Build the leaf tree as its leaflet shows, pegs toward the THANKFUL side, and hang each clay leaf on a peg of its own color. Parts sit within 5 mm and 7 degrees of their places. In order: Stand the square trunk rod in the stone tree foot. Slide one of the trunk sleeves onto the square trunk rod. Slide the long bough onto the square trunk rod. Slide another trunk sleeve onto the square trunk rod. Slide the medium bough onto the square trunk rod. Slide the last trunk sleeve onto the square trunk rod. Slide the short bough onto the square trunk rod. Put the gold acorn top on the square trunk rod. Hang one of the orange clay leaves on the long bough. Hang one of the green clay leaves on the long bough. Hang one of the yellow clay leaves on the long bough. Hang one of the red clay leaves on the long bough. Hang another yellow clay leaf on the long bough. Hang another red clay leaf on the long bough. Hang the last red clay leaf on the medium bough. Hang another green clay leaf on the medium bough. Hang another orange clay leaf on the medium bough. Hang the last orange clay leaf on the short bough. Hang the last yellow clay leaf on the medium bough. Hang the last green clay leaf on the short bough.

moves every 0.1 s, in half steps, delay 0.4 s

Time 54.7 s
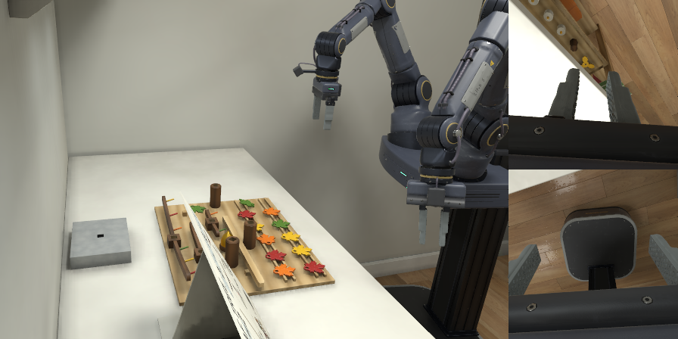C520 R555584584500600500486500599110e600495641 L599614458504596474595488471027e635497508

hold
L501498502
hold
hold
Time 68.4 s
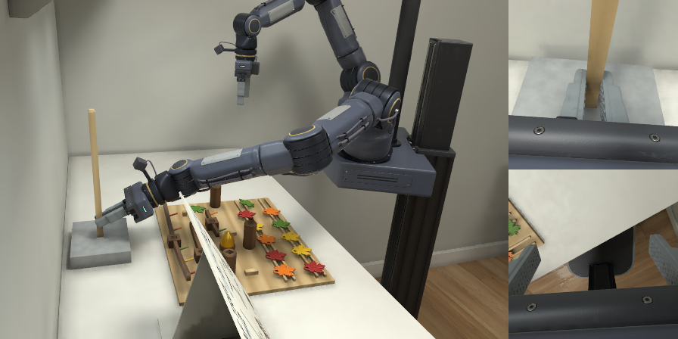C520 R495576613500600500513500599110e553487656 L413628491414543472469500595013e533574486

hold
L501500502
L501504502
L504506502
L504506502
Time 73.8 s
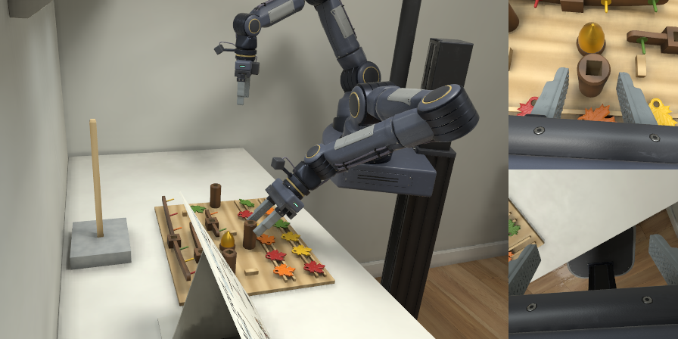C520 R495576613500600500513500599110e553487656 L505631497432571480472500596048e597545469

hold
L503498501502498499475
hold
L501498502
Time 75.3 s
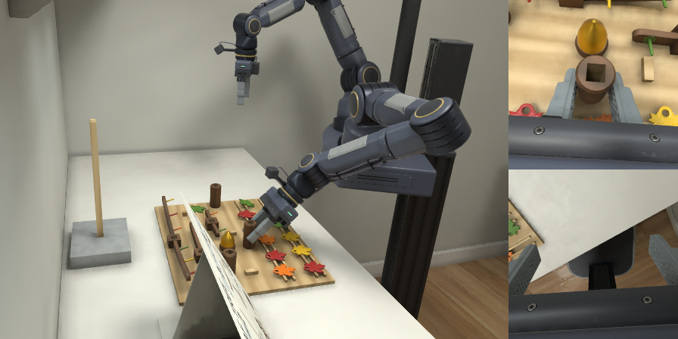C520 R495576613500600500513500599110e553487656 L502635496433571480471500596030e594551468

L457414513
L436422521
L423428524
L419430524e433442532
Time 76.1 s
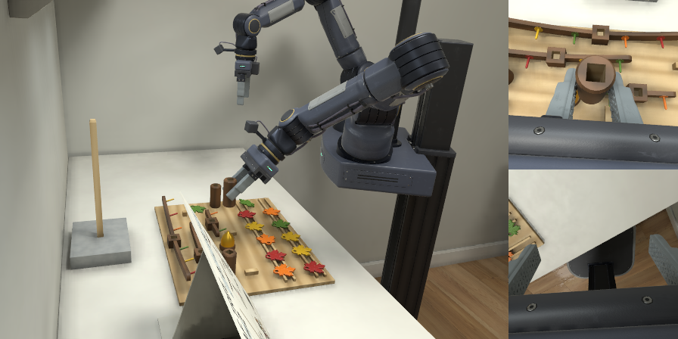C520 R495576613500600500513500599110e553487656 L486607501432571480471500596030e580522476

L422428501e463476528
L425426498e467488519
L428426491e467500510
L426426485500498500500e465508507
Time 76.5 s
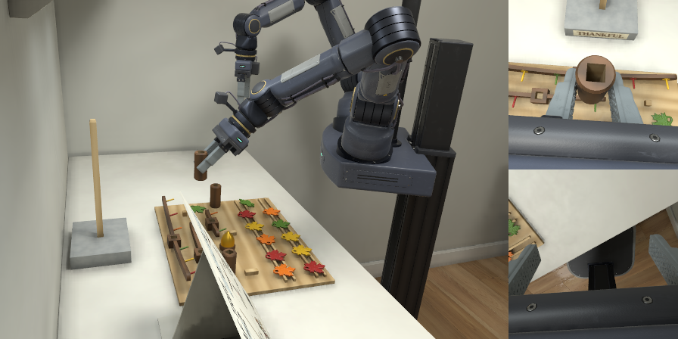C520 R495577613500600500513500599110e553487656 L468593504433571479470500596030e568511484

L426426480e459516505
L429428481e456520504
L432426482e453520507
L436430482499498503500e450520510
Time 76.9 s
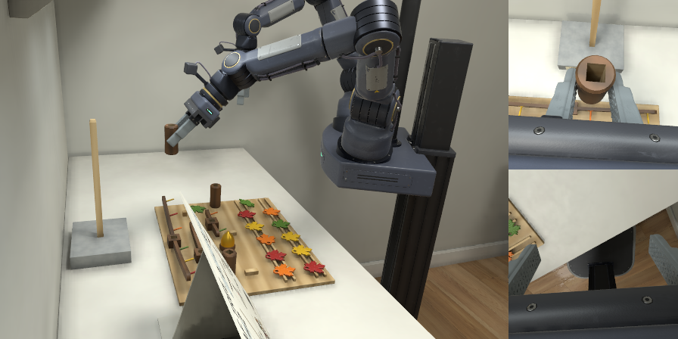C520 R495576613500600500513500599110e553487656 L451577503433571479470500595030e561508489

L455450487
L472466491
L488480495
L498492501500500500500
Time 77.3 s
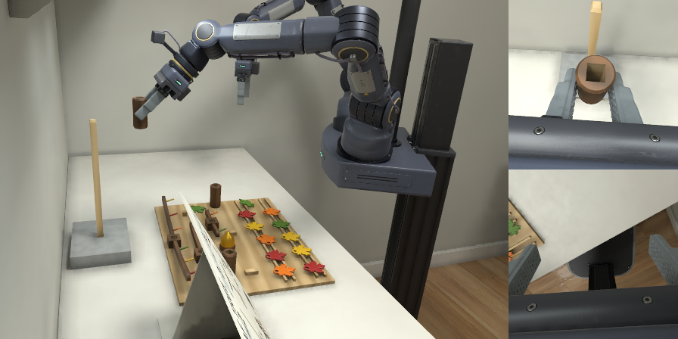C520 R495576613500600500513500599110e553487656 L435561498433572479470500595030e551512490

hold
hold
hold
hold
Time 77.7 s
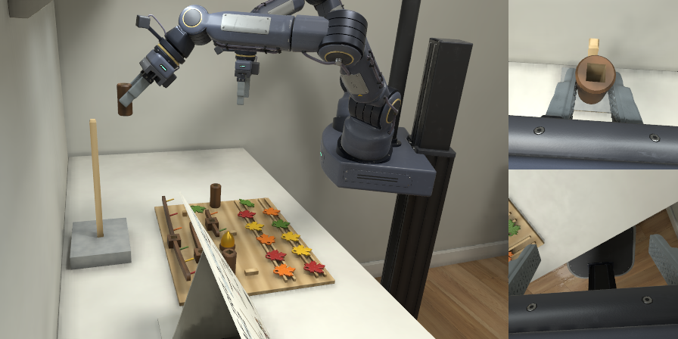C520 R495576613500600500513500599110e553487656 L429555496433571478469500595030e545514492

L504498500
hold
L505496501
hold
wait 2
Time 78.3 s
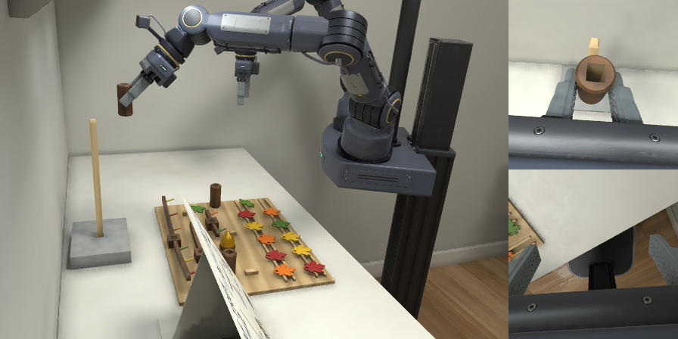C520 R495576613500600500513500599110e553487656 L429556496433571478469500595030e545514492

L484498496
L464498491
L451498487
L447496484
L450498485
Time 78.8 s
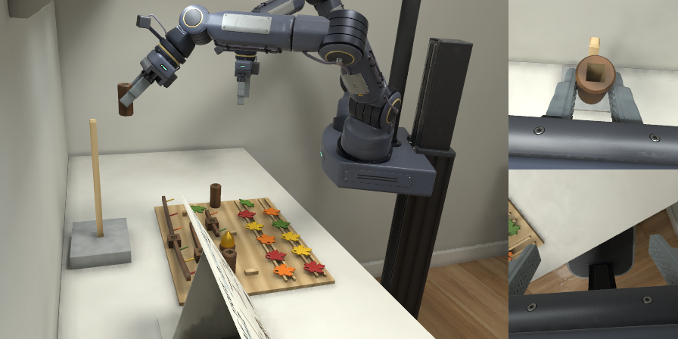C520 R495576613500600500513500599110e553487656 L429555496433571478469500595030e545514492

L457500486
L477508492
L495516499
L503516501
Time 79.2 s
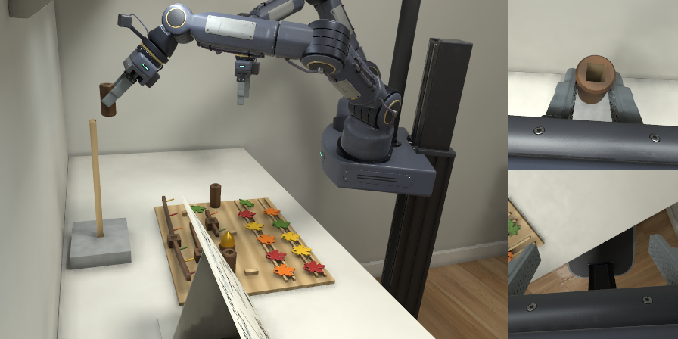C520 R495576613500600500513500599110e553487656 L419555493434572479469500595030e536520494

L504516502
hold
hold
hold
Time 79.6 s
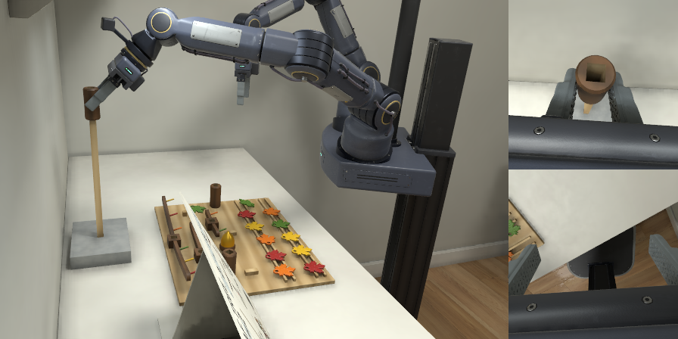C520 R495576613500600500513500599110e553487656 L413558491433571478469500595030e530524497

hold
L501516502
L501536502
L503556501
L504566502500498500500
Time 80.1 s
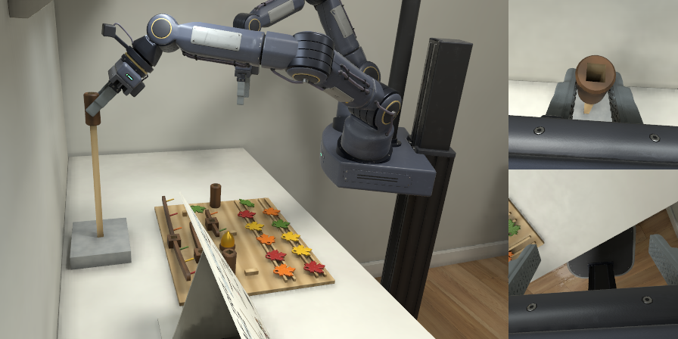C520 R495576613500600500513500599110e553487656 L413560491433571478469500595030e530525496

L504578502
L502584503
L503588501
L503588501e494546490
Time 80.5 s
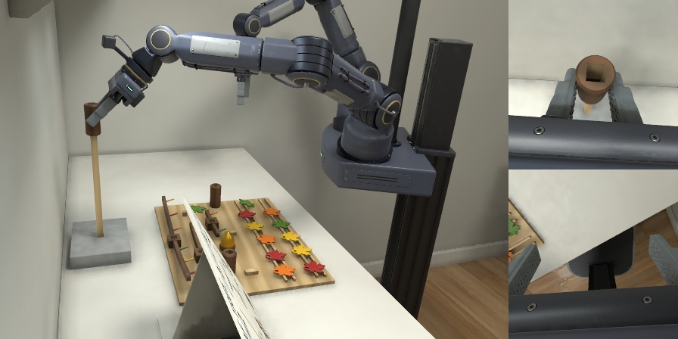C520 R495576613500600500513500599110e553487656 L413568491433571478469500595030e530528495

L504586502
L502590503
L501586502
L504588502
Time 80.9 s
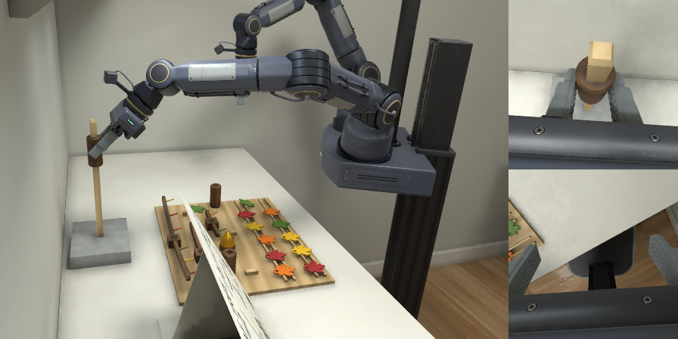C520 R495576613500600500513500599110e553487656 L413587491434571478468500595030e529534493

L504584502
L503584501
L503566501
L504548502
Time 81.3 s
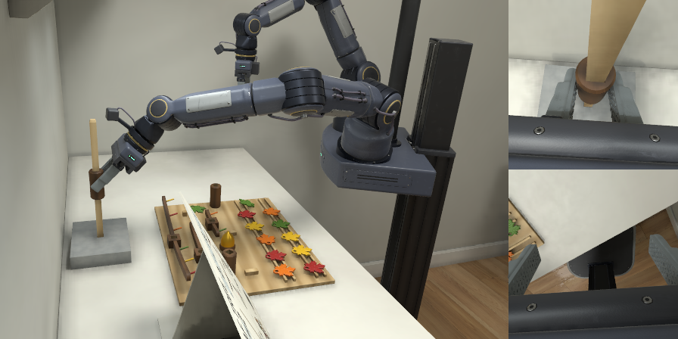C520 R495576613500600500513500599110e553487656 L413607491434572478468500595030e527544492

L504530502
L502518503500500500518
L503504501
hold
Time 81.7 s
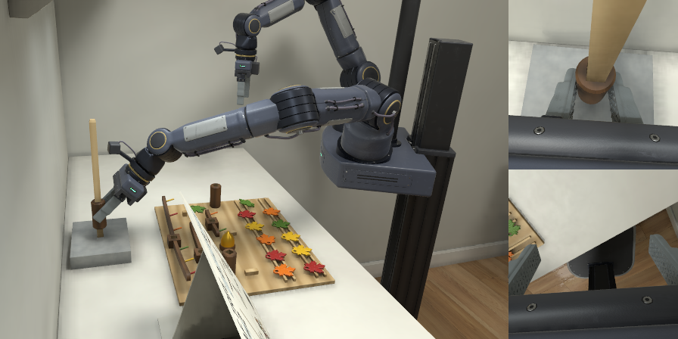C520 R495576613500600500513500599110e553487656 L413624491434572478468500595030e524554493

hold
hold
hold
L502496503
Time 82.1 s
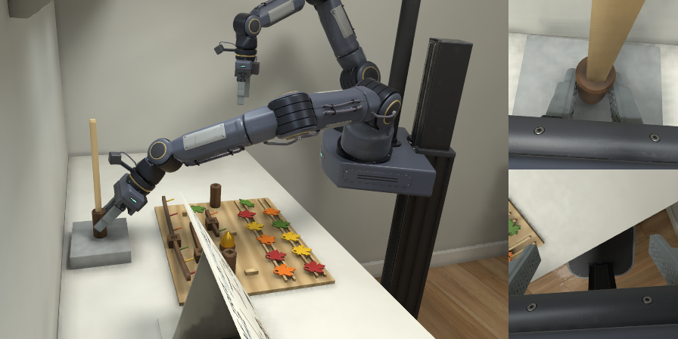C520 R495576613500600500513500599110e553487656 L413630491433571478468500595030e523556493

hold
hold
hold
L518492508
L538484513e522482478
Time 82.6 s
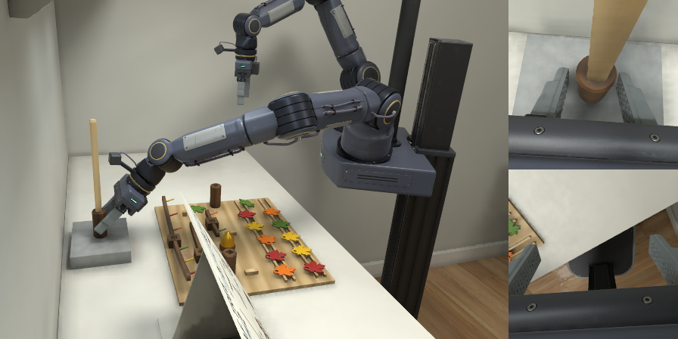C520 R495576613500600500513500599110e553487656 L413630491434571478468500595048e523557493

L558476517
L577474520500500500497
L590476520501500497497
L599480515502500492500
L601490506503502489497
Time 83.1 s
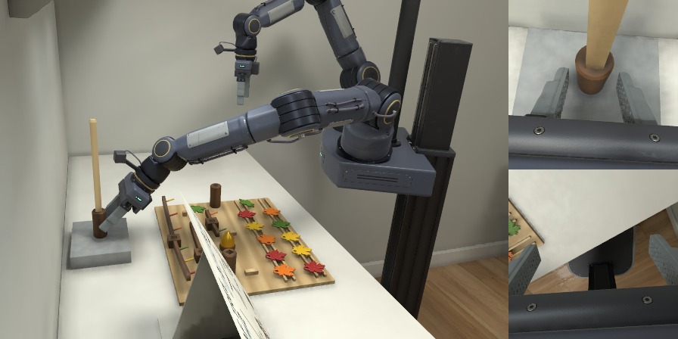C520 R495576613500600500513500599110e553487656 L417629492434571478468500595048e526554491

L603496503505502488500e559458475
L601500504505500485500e557464479
L602502505504500486500e554462485
L586512505503500489500e542472489
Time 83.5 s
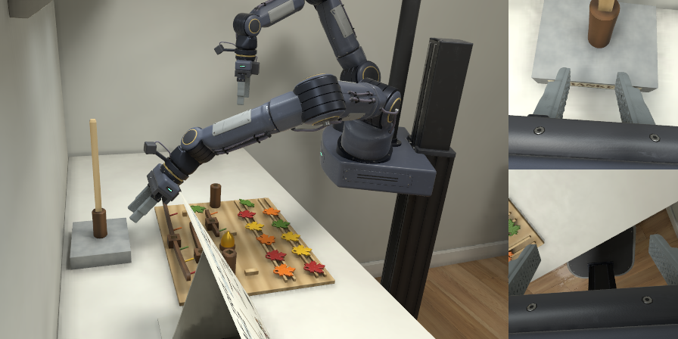C520 R495576613500600500513500599110e553487656 L432624496434572478468500595045e537543483

L568524505504500491500e529494490
L539532503
L510530501501502497500
L498518501
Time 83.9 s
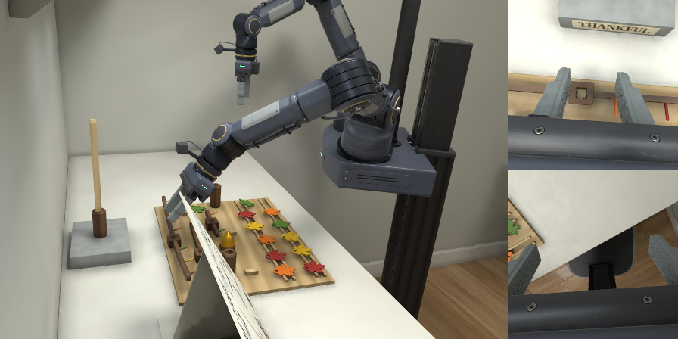C520 R495576613500600500513500599110e553487656 L457624496442579481469500595045e550534478

hold
L503498501
hold
L500500500
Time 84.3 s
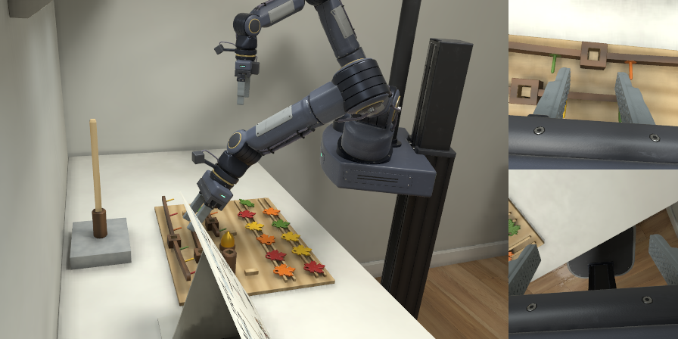C520 R495576613500600500513500599110e553487656 L466630497445582483470500595045e554536476

L496510500
L490520499
L488524495
L489528497
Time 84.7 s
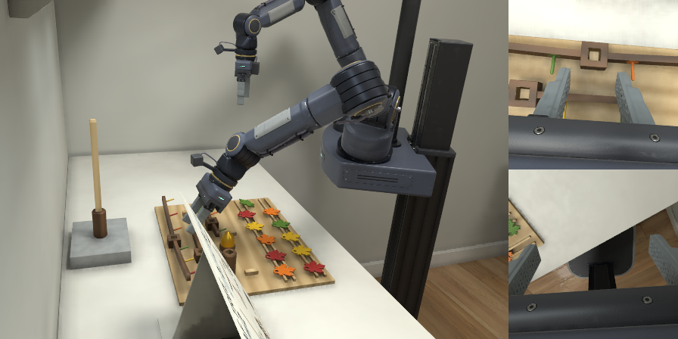C520 R495576613500600500513500599110e553487656 L465631497445582483470500595045e553536476

L489524497
L492518498
L497508502
L501502502
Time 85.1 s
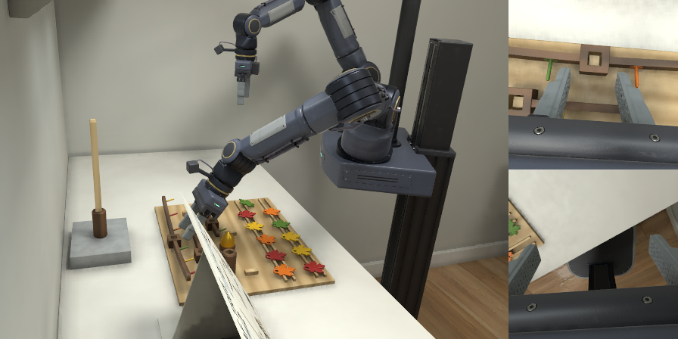C520 R495576613500600500513500599110e553487656 L463636496445582483470500595045e551540476

hold
L503498501500498500477
L501496502
hold
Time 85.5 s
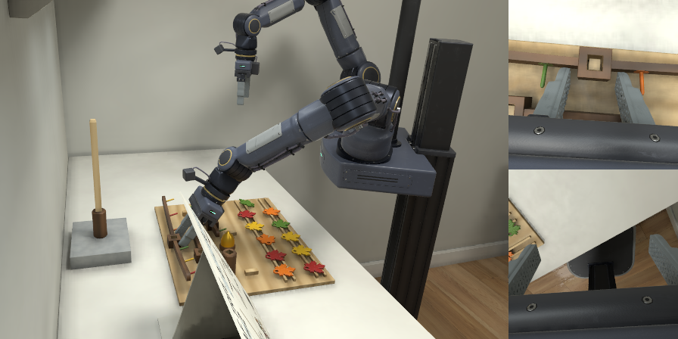C520 R495576613500600500513500599110e553487656 L461640495445582483470500595045e549544476

hold
L503498501
hold
hold
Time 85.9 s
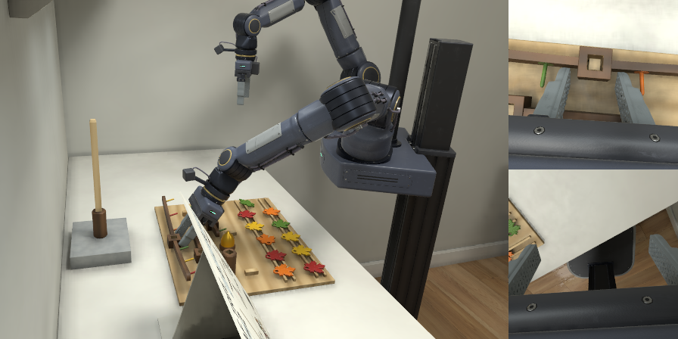C520 R495576613500600500513500599110e553487656 L461639495446582483469500595044e549545476

hold
L501478502
L501454502
L498426504e509442511
L491408505e510430517
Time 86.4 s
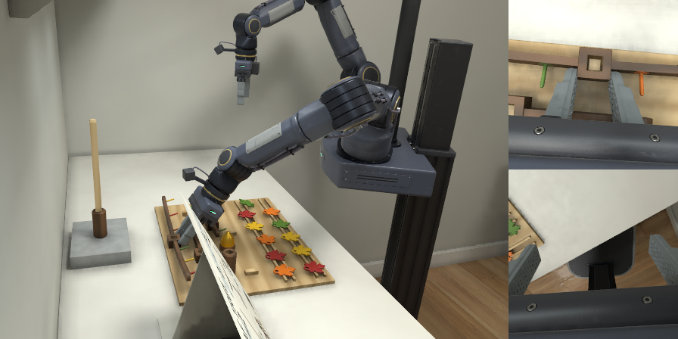C520 R495576613500600500513500599110e553487656 L461639495446582483469500595031e549545476

L481400507e502428524
L467398510e495438528
L459398512e493450527
L459402512e492462523
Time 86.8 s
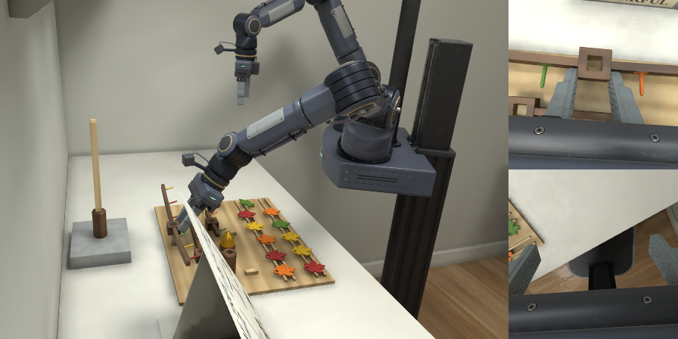C520 R495576613500600500513500599110e553487656 L461628495446582482469500595031e550537478

L459402510e491470521
L457400506e490478519
L461402504e488482519
L460398502e485484518
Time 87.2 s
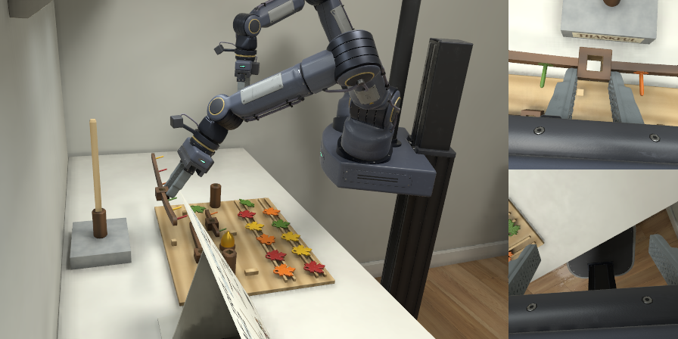C520 R495576613500600500513500599110e553487656 L453606497446582483469500595031e550523483

L461400500e481490518
L460400498498500501500e474494520
L455410494
L451424491
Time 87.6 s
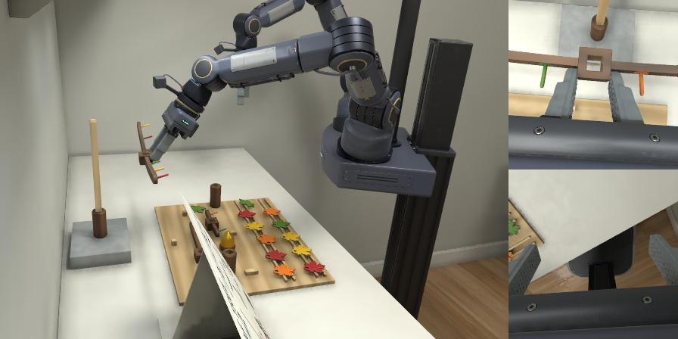C520 R495576613500600500513500599110e553487656 L443585498446582483469500595031e549517487

L456448488
L467472491
L484486496
hold
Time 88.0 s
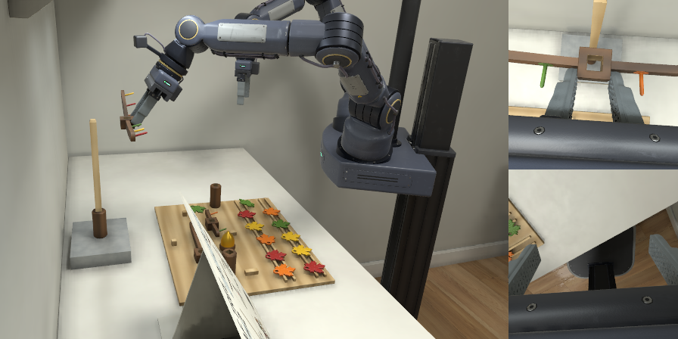C520 R495576613500600500513500599110e553487656 L433565497446582483469500595031e544515492

hold
L485496495
L466498490
L456500488
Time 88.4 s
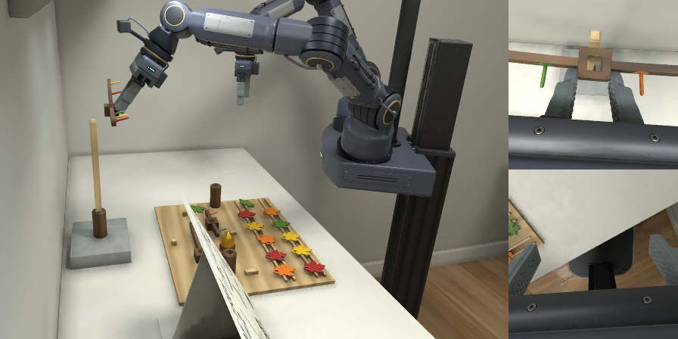C520 R495576613500600500513500599110e553487656 L427560496446582482469500595031e537518495

L458502487499498503500
L477508492
L497514499
L504516500
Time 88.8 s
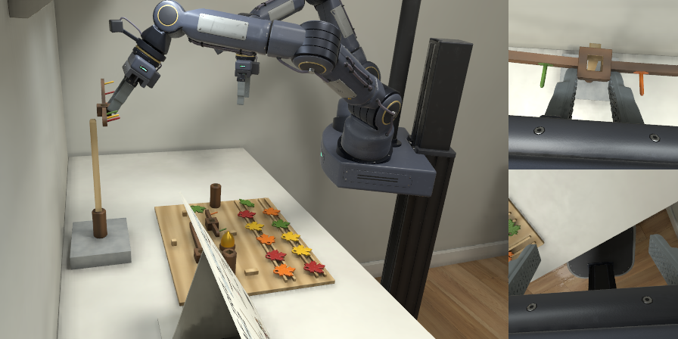C520 R495576613500600500513500599110e553487656 L422560494446582483469500595031e533520497

L503514501500500500500
L502510503
hold
hold
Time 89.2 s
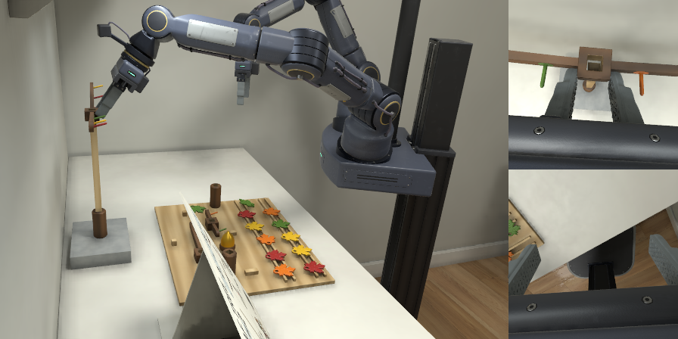C520 R495576613500600500513500599110e553487656 L418562492445582482468500595031e528524499

hold
L504516502
L504538502
L504558502
L504572502
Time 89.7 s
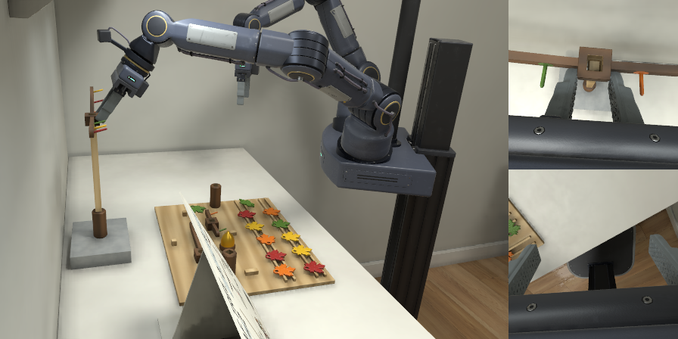C520 R495576613500600500513500599110e553487656 L417564492445582482468500595031e528525499

L502582503
L503590501
L503592501
L504592502
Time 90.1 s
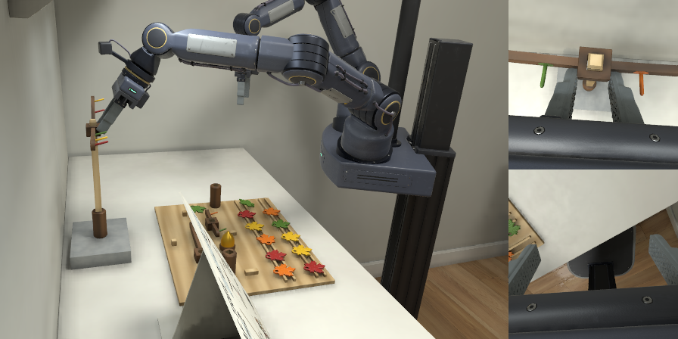C520 R495576613500600500513500599110e553487656 L418573492445582482468500595031e528527497

L504590502
L504586502
L502572503
L502554503
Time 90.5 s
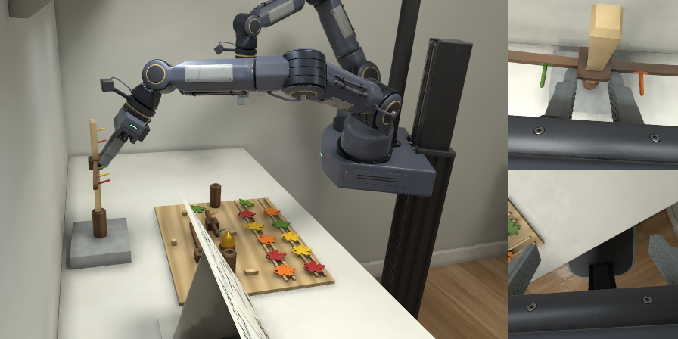C520 R495576613500600500513500599110e553487656 L418592492445582482468500595031e527534494

L503532501
L503520501500500500515
L503506501
hold
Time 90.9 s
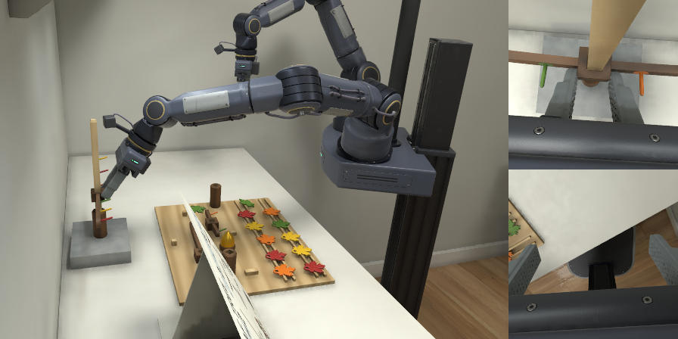C520 R495576613500600500513500599110e553487656 L418612492446582482468500595031e525543493

hold
hold
hold
hold
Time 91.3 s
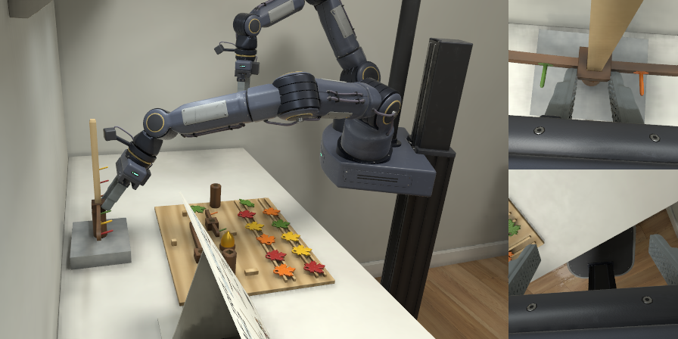C520 R495576613500600500513500599110e553487656 L418617492445582482469500595031e524546493

hold
L520490507
L543482514e529474478
L568474518
L589472518500498500503
L601482499498494501500
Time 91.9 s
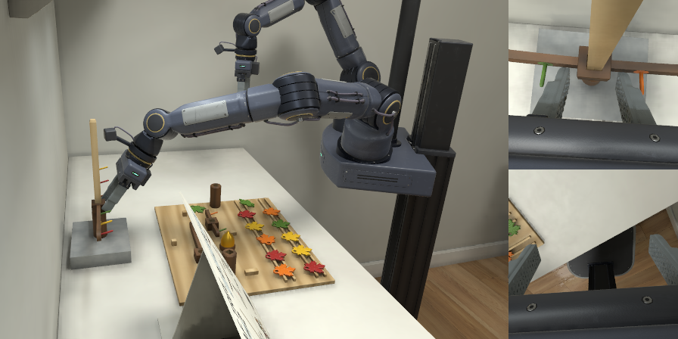C520 R495576613500600500513500599110e553487656 L418617492445582482469500595046e524546493

L605496478498488504500
L602506464498486504500e565460476
L601510455499484503500e565472476
L602510452498480504500e565474481
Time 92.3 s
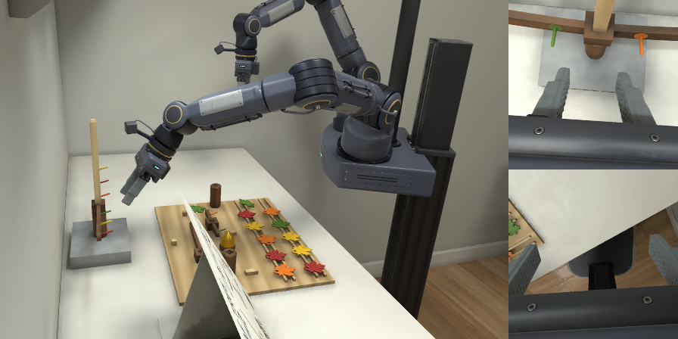C520 R495576613500600500513500599110e553487656 L431613496445582481468500595046e534535488

L602510452496478505500e563476484
L598508454495474507500e560486484
L602508452495470507500e560492484
L604506451495468507500e558496485
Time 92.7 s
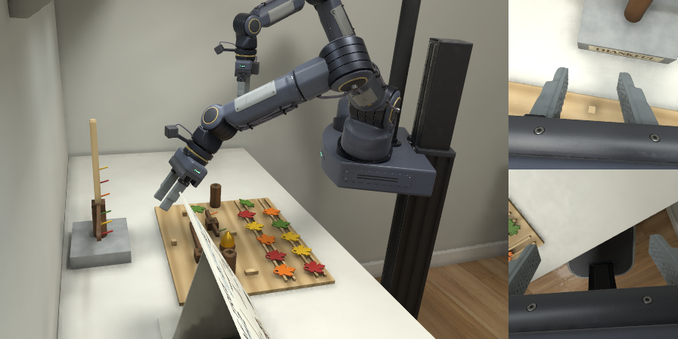C520 R495576613500600500513500599110e553487656 L453613488445580475459501591049e549525483

L601506451495466507500e556500486
L590514455495468507500
L577524458494474506500
L542530469495484503500
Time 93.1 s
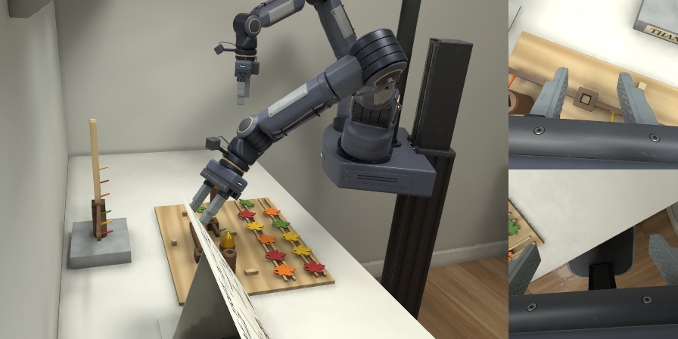C520 R495576613500600500513500599110e553487656 L475616478447576461442501581049e563521479

L511530482498494501500
L500520493
hold
hold
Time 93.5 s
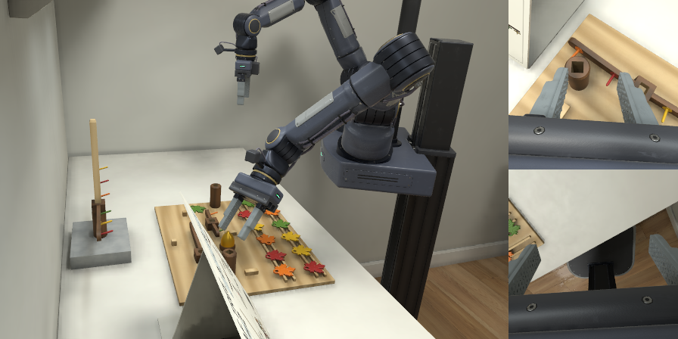C520 R495576613500600500513500599110e553487656 L495619467454571447425500566049e574523476

hold
L495514496
L489530488
L488538486
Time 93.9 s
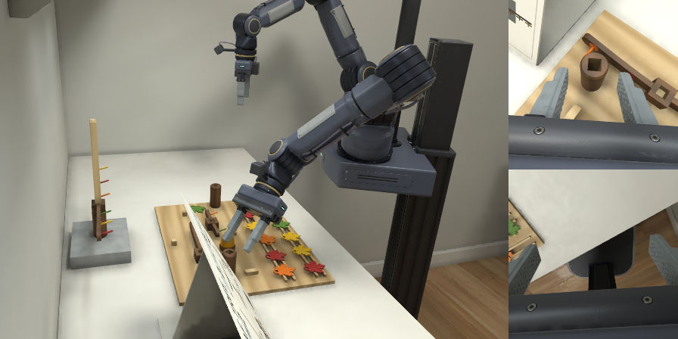C520 R495576613500600500513500599110e553487656 L496624465455571446423500564049e574528474

L489536485498498501500
L490532487
L492526491
L498512497
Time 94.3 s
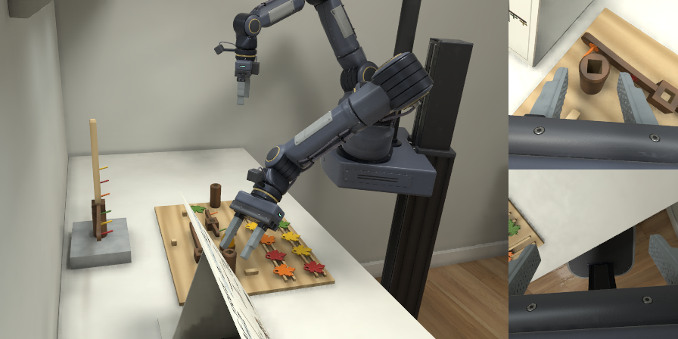C520 R495576613500600500513500599110e553487656 L494628463455571446423500564049e573531473

hold
hold
L501498502500500500474
hold
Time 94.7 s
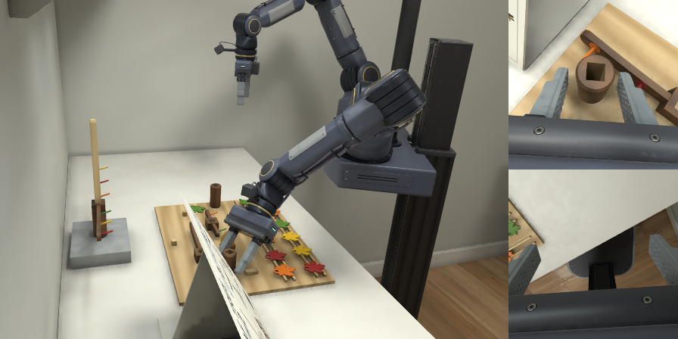C520 R495576613500600500513500599110e553487656 L492635460455570445423500563049e570539471

hold
hold
hold
hold
hold
